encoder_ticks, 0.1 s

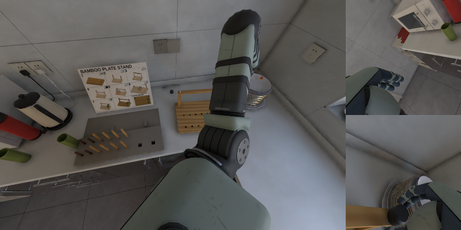R joints 142 41 -76 97 -20 4 18, 188 -725 984, -1 0 -100, 15 -99 0, 41, tips 12 12 104, 20 66 105, 5 66 105, -9 33 55. L joints 157 -8 -58 120 -31 -10 6, 411 455 1155, 0 0 -100, -82 -58 -1, 81, tips 13 10 103, 18 -89 104, 3 -89 105, -11 -90 102. Torso joints 780. Base. Head -48 56. Camera 101 -53 1501, 37 -41 -83, -74 -67 0
3666,2519,1185,3154,1820,2097,2256,41,12,12,104,20,66,105,5,66,105,-9,33,55,3836,1955,1390,3419,1697,1930,2117,81,13,10,103,18,-89,104,3,-89,105,-11,-90,102,780,0,0,2048,1502,2690

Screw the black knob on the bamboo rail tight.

3716,2599,1077,3086,1581,2098,1971,42,12,12,104,20,66,105,5,66,105,-9,33,55,3835,1955,1391,3418,1697,1930,2118,81,13,10,103,18,-89,104,3,-89,105,-11,-90,102,780,0,0,2048,1504,2690
